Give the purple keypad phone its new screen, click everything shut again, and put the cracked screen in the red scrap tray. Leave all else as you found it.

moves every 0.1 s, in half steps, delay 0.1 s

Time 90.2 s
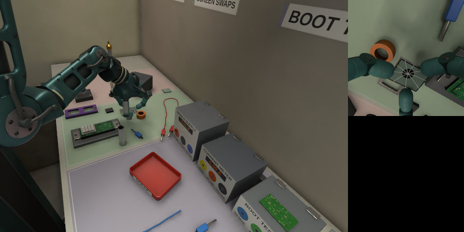C537 R471605392507599515414513451037t500475634i524514636m476514636e434551309

R582522561483500507500
R575524556483500507500
R560528545485500507500
R538534527
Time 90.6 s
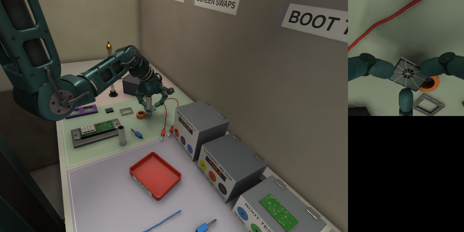C537 R487610403502600504414504450037t500475634i524514636m476514636e439554331

R516536511
R502530502500500500500
R500520500
R500510500
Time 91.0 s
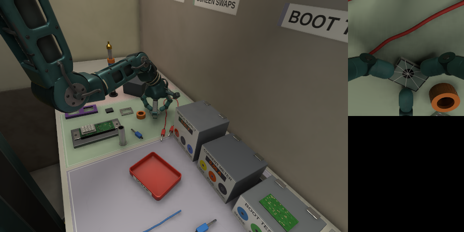C537 R491616406500600501414501450037t500475634i524514636m476514636e444554338

hold
hold
hold
hold
Rt500498501i497498498m503498498
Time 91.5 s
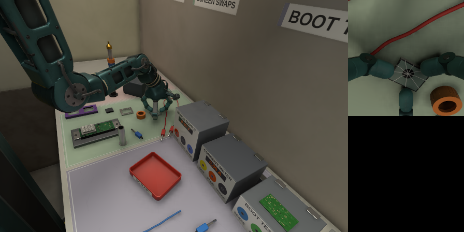C537 R491617406500600502413501450037t500475634i524514636m476514636e444554338

Rt500495501i501500499m500500499
Rt500494502i503502500m497501500
Rt500495501
hold
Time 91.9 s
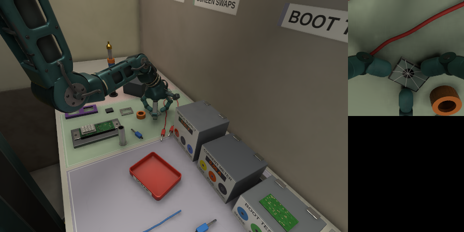C537 R491617406500600502413501450042t500470636i526515636m475515636e444554338

hold
hold
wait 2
R500492500t500497503i504502504m496502504
R500484502t500494509i509505512m491505512
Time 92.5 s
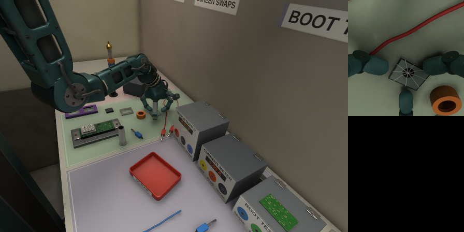C537 R491617406500600502413501450046t500468636i527516636m473516637e444554338

R501472514502502500500t500490515i511506515m493504513
R504460530505504497500t500492512m493504511
R507450554513512493500
R508444572518518490500
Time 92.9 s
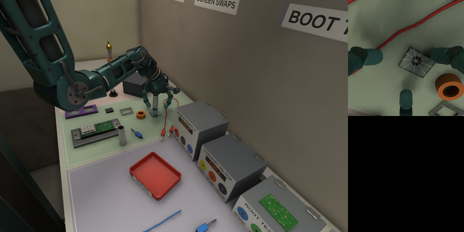C537 R492609412503600506412506454070t500458652i539522652m462522652e445553341

R508442582520522490500
R509440588521524494500t500498500
R512442589512526500500
R512446591503526505500
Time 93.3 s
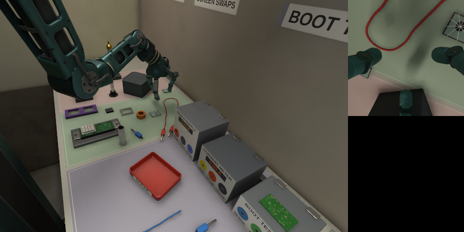C537 R494598428510598518406515468071t500457652i539522652m462522653e447552349

R513448595490526510500
R515452595480524514500
R512456591478520515500
R510468580482516512500
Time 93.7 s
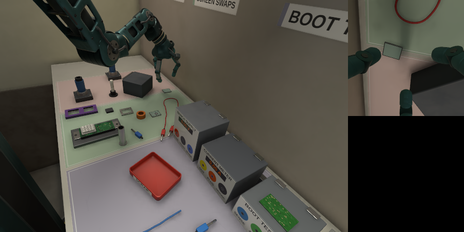C537 R497587449503600506401504487072t500456653i539522652m462522653e456536381

R508482558487510507500
R505496536
R501504516
R501502504
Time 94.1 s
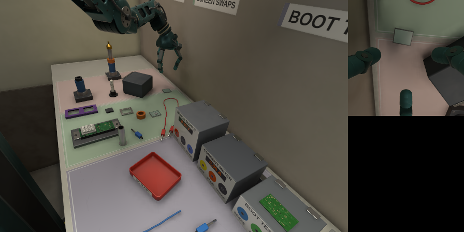C537 R498585458500600500400500491072t500456653i539522652m462522653e460523394

hold
hold
hold
hold
R500504500
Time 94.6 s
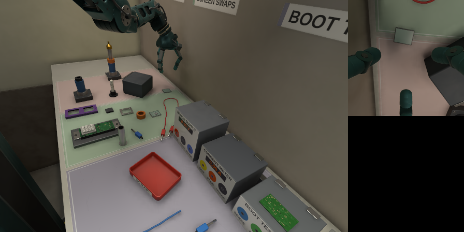C537 R498585458500600500400500491072t500456653i539522652m462522653e460523394

R500516500e500516500
R500532500e500534500
R500546498e500546500
R500556500e500542502
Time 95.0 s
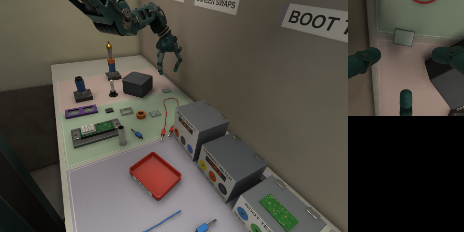C537 R498590458500600500400500491072t500456653i539522652m462522653e460528394

R500550500e500540502
R500540500e500540500
R500536500e500540500
R500542498e500540500
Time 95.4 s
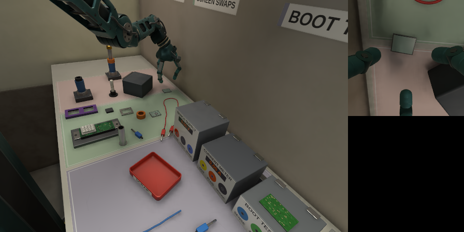C537 R498600458500600500400500491072t500456653i539522652m462522653e460537394

R500540500e500540500
R500532500e500542500
R500518500e500536500
R500506500
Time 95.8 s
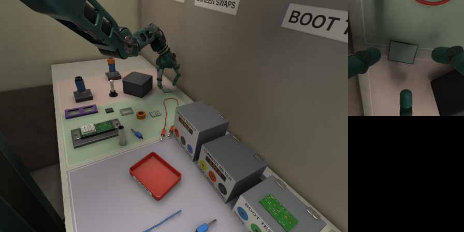C537 R498607458500600500400500491072t500456653i539522652m462522653e460543394

hold
hold
hold
R500502500
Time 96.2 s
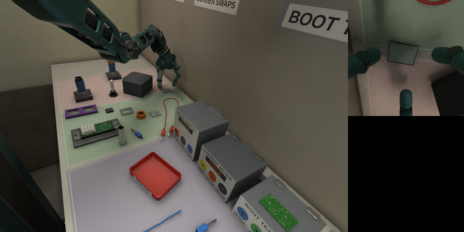C537 R498607458500600500400500491072t500456653i539522652m462522653e460545394

R498512500
R496520503500498500500
R495524503
R496522503
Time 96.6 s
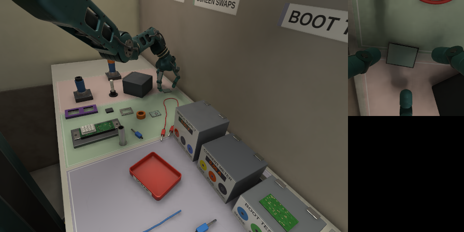C537 R497611458500600500401500490072t500456653i539522652m462522653e460545394

R498518500
R498510500
R493504497
R489502496
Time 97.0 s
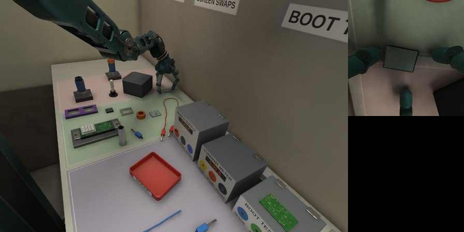C537 R496613458500600500400500490072t500456653i539522652m462522653e459545394

R486502493
R484500493
R486500493
R491500496
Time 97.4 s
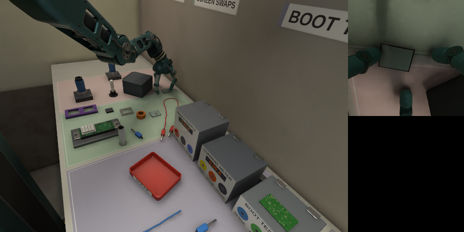C537 R493613457500600500400500490072t500456653i539522652m462522653e457548392

R497496496
R500490500
R502484500
R502480502
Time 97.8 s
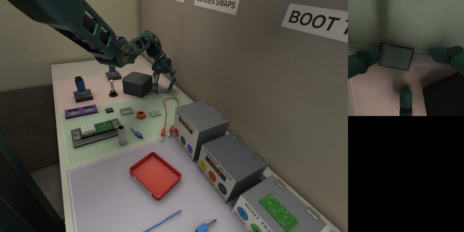C537 R493612457500600500401500490072t500456653i539522652m462522653e457548392

R502484500
hold
R500500500
hold
hold
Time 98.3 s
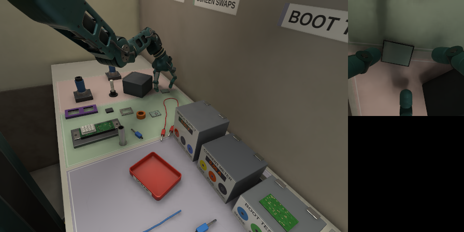C537 R493610457500600500400500490072t500456653i539522652m462522653e457548392

R506494499498490500500t500503496i497498496m502499496
R514490499498480500500t500507491i492495489m507496489
R520484498500468500500t500511487i490494485m510494485
R522484496500460500500t500509493i499499500m501499500
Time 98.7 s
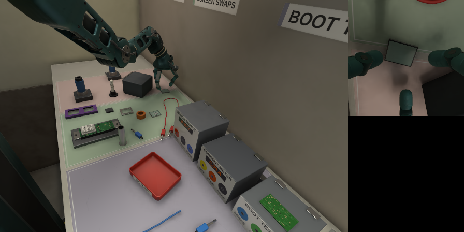C537 R495608457500600499402500481058t500462646i532519645m468519645e458549391

R520490496500466500500t500503499i497498500m503498500
R514498497500476500500t500498500i498499495m502499495
R506502499t500498498i498499494m502499494
R502502500500496500500t500500496i499499495m501500495
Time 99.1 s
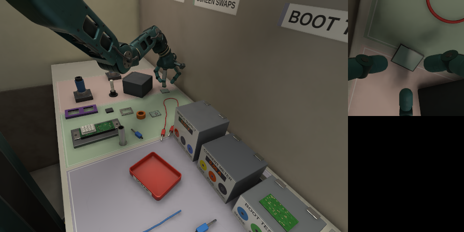C537 R498607456500600499409500460048t500466641i527516639m472516640e460551388

Rt500502496
Rt500502498i501500500m499500500
Rt500501501i497498498m503498498
Rt500500501i500500499m501500499
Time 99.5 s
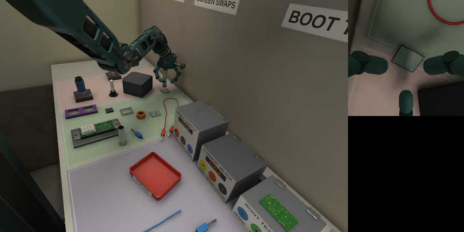C537 R499607456500600499409500459047t500468637i527516637m472516637e460552387

R500502500i498499499m501499499
R500514500t500501498i501501501m499501500
R500528500500502500500
R502536500
